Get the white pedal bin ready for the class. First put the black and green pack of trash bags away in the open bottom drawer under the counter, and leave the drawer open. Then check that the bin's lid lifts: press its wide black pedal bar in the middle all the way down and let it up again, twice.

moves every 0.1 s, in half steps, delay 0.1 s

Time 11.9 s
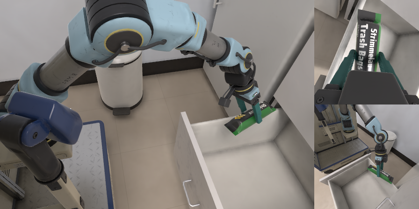C551 R588658363546588489547466419049e489554339

R518582437501514502500
R514588446501512504500
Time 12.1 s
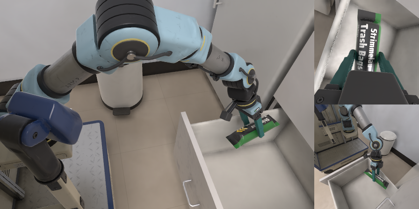C551 R591666355545588486542466416049e493557338

R512592453503510503500e544556486
R511594458503508503500
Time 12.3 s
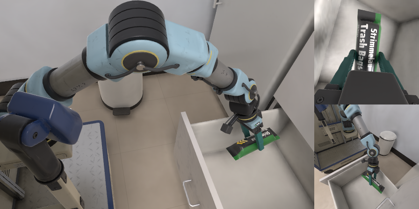C551 R592676349543589485539467414049e498563337

R508598462504506505500
R510598468504506505500
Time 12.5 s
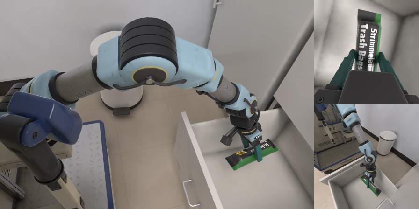C551 R593687344541590485536468412049e502569335

R508600471
R506598476501504502500e536572496
